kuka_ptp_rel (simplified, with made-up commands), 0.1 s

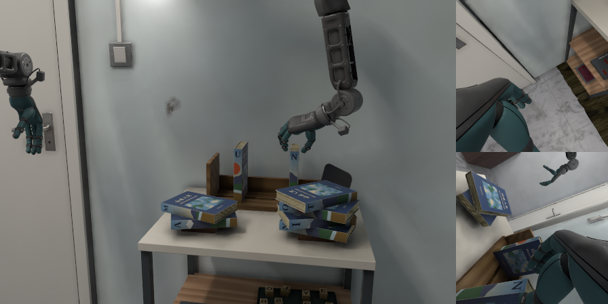R joints -25 80 -69 71 -139 -66 143, 102 -548 214, 56 0 -83, 24 96 16, 40, tips 15 19 124, 21 74 126, 4 75 125, -13 75 122. L joints -40 18 -6 127 12 -81 1, 171 241 246, -55 11 -83, -80 23 56, 96, tips 15 12 123, 21 -106 124, 4 -106 125, -13 -107 122. Torso joints 716. Base. Camera -1154 -115 507, 96 -17 -23, -18 -98 0

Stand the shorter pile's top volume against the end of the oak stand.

R: PTP_REL {A1 -0.07, A2 0.11, A3 -0.05, A4 0.14, A5 0.11, A6 -0.05, A7 -0.12}
